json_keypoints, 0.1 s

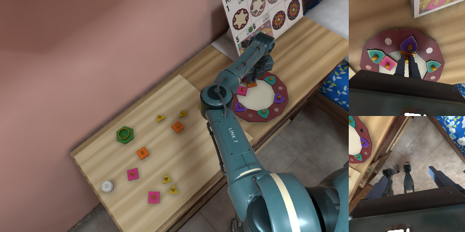R 371 -189 1053, 0 0 -100, 0 -100 0, 110. L 580 99 851, 0 -1 -100, 13 -99 1, 11. Base. Camera 45 357 1668, 44 8 -89, -5 -99 -11
{"right": {"points": [370.9, -189.4, 1172.6, 370.9, -124.4, 1052.6, 370.9, -254.4, 1052.5]}, "left": {"points": [580.4, 100.7, 970.7, 582.3, 84.2, 850.9, 578.2, 114.7, 850.5]}, "base": [0.0, 0.0, 0.000]}

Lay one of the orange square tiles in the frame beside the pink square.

{"right": {"points": [370.9, -189.5, 1172.6, 370.9, -124.4, 1052.7, 370.9, -254.4, 1052.6]}, "left": {"points": [580.4, 100.6, 970.7, 583.3, 76.6, 850.9, 577.3, 122.0, 850.5]}, "base": [0.0, -0.2, 0.000]}
